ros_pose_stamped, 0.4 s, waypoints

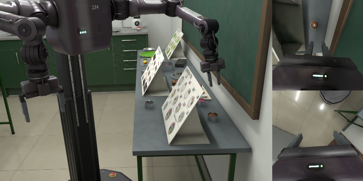R 358 -346 305, 2 -1 -100, 9 100 -1, 110. L 491 478 228, 15 11 -98, 66 73 18, 29. Base. Camera 1192 -641 684, -71 60 -35, 66 75 -4
right_pose: {position: {x: 0.3583, y: -0.3464, z: 0.3049}, orientation: {x: 0.047, y: 0.999, z: -0.004, w: 0.008}}
right_gripper: {position: 0.1100}
left_pose: {position: {x: 0.4910, y: 0.4778, z: 0.2283}, orientation: {x: 0.357, y: 0.929, z: 0.077, w: 0.052}}
left_gripper: {position: 0.0286}
base: {forward: 0.0000, left: 0.0000, turn_left: 0.000}

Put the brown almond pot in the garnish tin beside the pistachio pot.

right_pose: {position: {x: 0.3582, y: -0.3466, z: 0.3048}, orientation: {x: 0.047, y: 0.999, z: -0.004, w: 0.008}}
left_pose: {position: {x: 0.4687, y: 0.5117, z: 0.0900}, orientation: {x: 0.359, y: 0.933, z: 0.000, w: 0.000}}
